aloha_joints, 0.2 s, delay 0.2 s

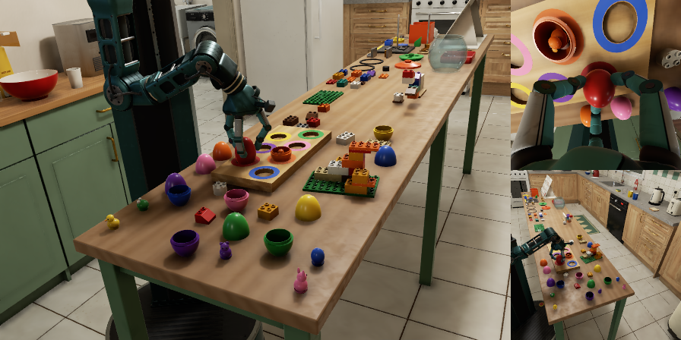R joints -64 -11 126 24 -83 144, 162 269 61, 1 1 -100, 24 -97 -1, 44, tips 0 -25 151, 29 17 151, -27 16 151. Torso joints 767. Base. Camera 1240 278 487, -91 1 -41, 4 100 -8
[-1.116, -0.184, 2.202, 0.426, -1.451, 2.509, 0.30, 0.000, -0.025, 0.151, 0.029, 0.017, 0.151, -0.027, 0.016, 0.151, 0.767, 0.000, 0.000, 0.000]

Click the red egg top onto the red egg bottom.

[-1.112, -0.182, 2.242, 0.428, -1.496, 2.527, 0.19, 0.000, -0.006, 0.143, 0.003, 0.002, 0.140, -0.002, 0.002, 0.140, 0.766, 0.000, 0.000, 0.000]
